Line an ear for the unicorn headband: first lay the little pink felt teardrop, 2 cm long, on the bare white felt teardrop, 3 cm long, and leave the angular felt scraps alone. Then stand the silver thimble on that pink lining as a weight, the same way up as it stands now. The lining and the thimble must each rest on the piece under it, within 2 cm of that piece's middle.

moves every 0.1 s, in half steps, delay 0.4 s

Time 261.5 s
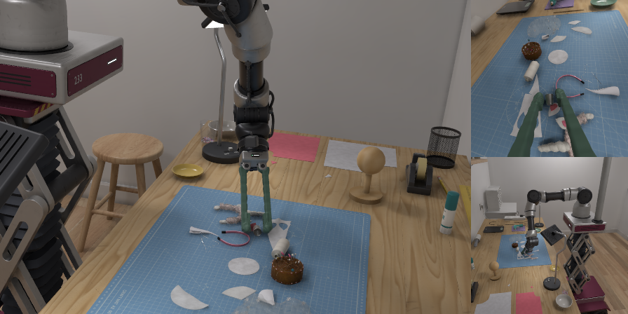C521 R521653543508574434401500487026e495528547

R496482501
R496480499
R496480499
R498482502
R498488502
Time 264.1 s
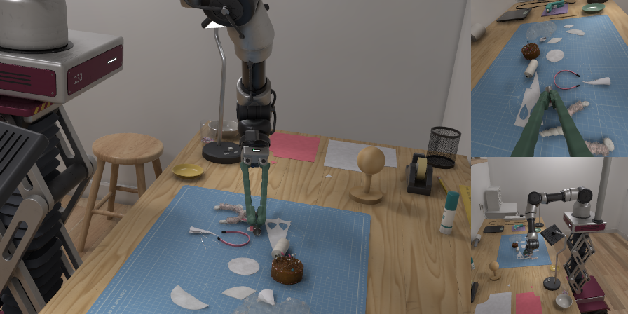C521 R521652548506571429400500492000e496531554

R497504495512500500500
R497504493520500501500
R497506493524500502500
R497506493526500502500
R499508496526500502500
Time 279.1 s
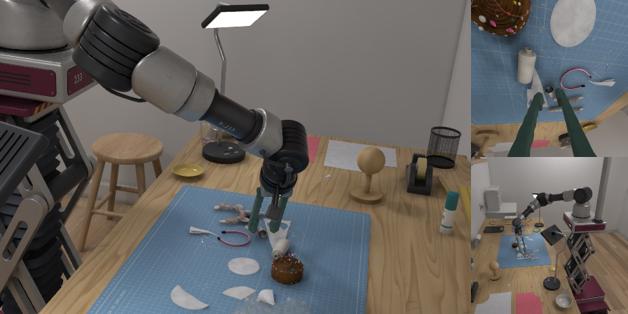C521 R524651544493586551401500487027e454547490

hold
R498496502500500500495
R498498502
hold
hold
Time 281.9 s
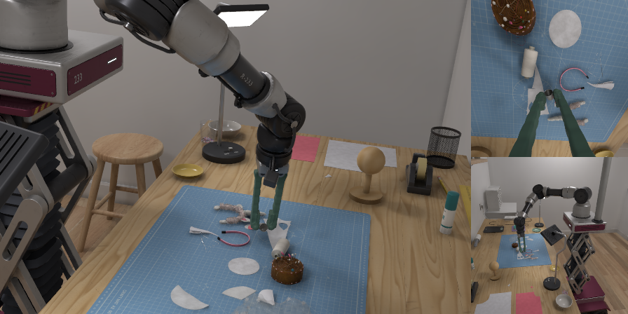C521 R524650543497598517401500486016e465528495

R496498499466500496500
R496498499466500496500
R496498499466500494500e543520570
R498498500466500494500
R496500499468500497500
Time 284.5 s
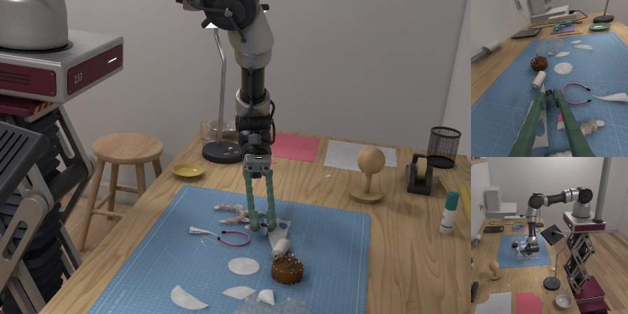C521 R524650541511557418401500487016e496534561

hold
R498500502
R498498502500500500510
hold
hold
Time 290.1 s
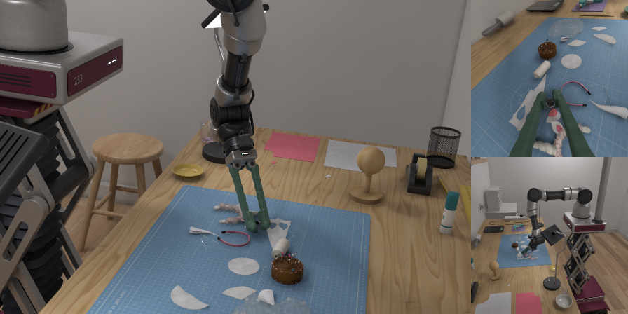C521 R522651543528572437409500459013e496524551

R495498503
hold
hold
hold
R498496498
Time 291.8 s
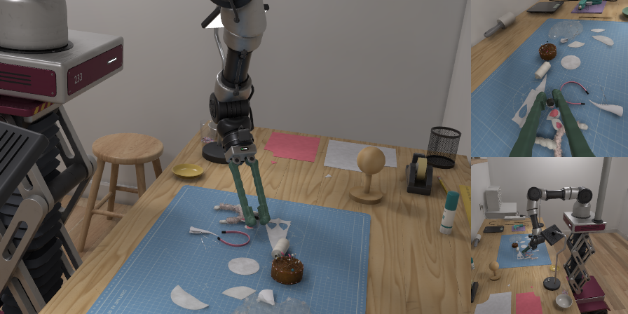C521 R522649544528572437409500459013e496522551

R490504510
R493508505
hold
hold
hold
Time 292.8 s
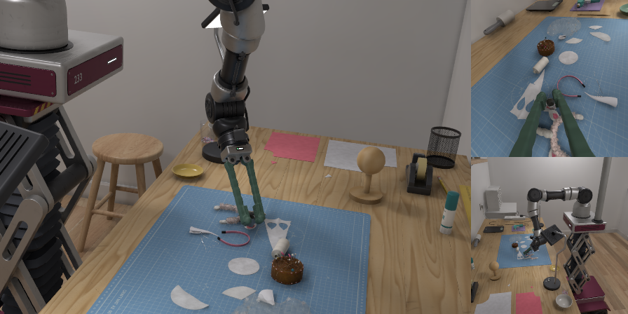C521 R519650547528572437409500459013e496524554

hold
hold
hold
hold
hold
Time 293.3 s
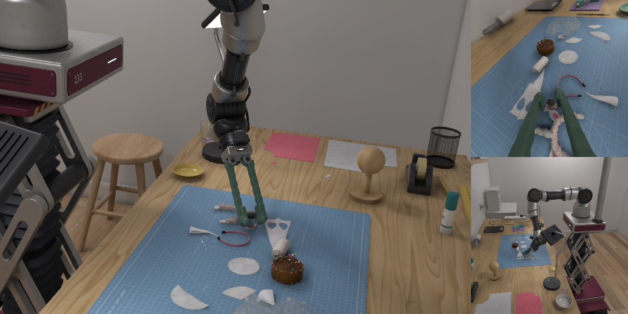C521 R519651547527572436408500460023e496524554

R498498500500500500495
hold
hold
R496498501500500500505
hold
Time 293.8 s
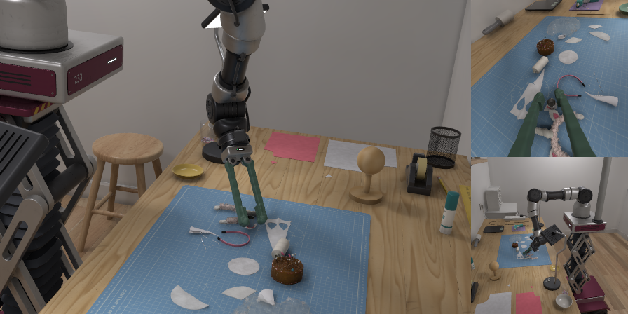C521 R519651548527572436408500460023e496524554

hold
hold
R498498500500500500506
hold
R496498499
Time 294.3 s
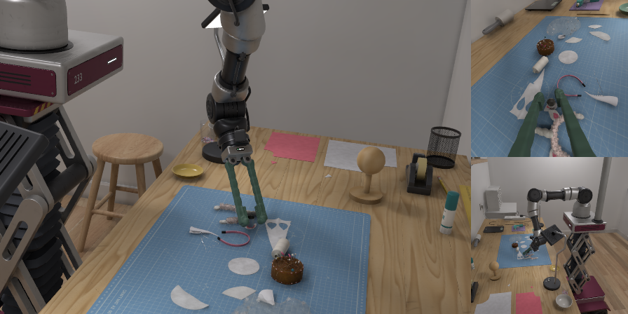C521 R519651548527572437408500460023e496524554

hold
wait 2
R495486503
R494474509498500500508
R491460517e500484502
R485452526500500500516e498476498
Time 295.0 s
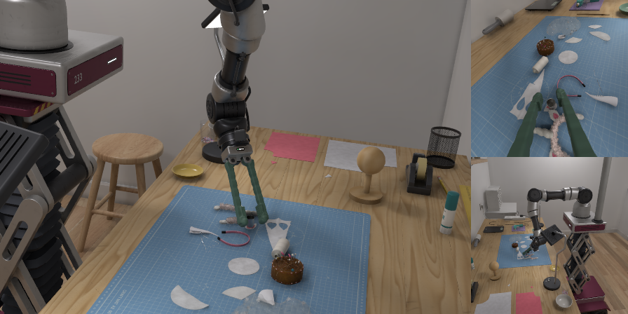C521 R519651547527572437408500460029e496524553

R482444533e499468506
R479440539500500500508
R479444539
R480456535500500500503
R485466526
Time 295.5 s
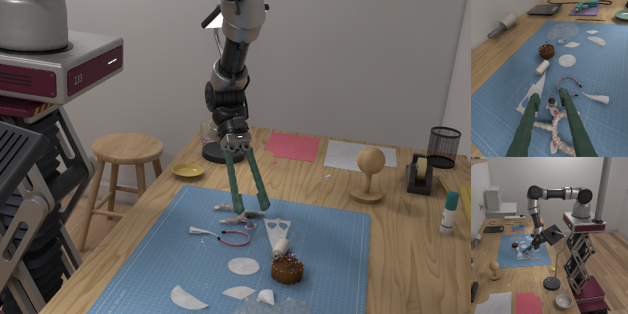C521 R518643551528572436408500460048e496518554

R491476517
R494486509
R495494503
R496498501
hold
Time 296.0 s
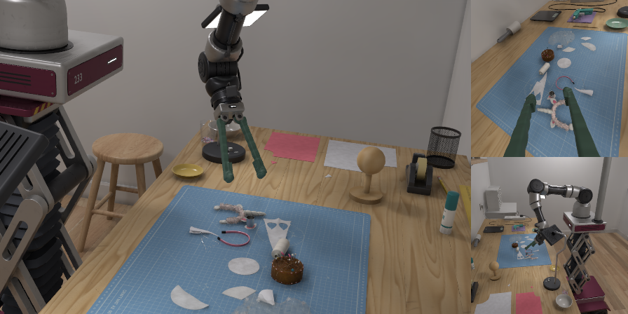C521 R514630560528572437409500459059e495507559

hold
hold
hold
hold
hold
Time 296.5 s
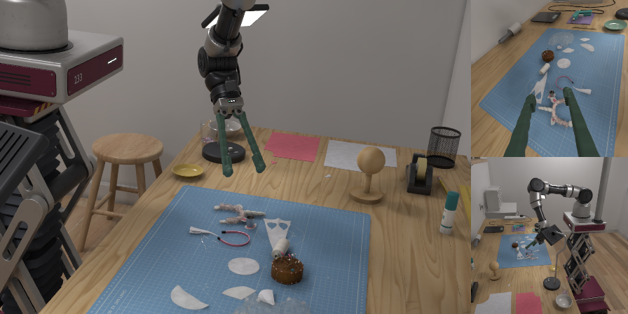C521 R513628561528572437409500459059e495506560

hold
hold
hold
hold
hold
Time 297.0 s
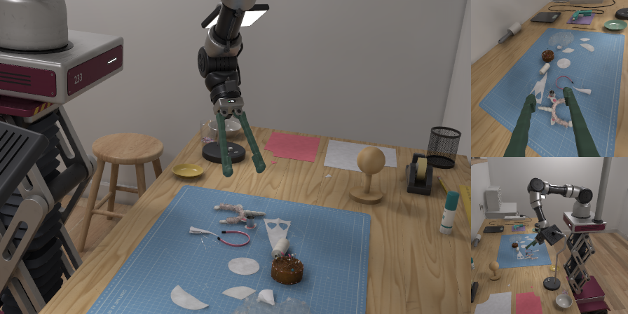C521 R513628561528572437409500460059e495506560

done
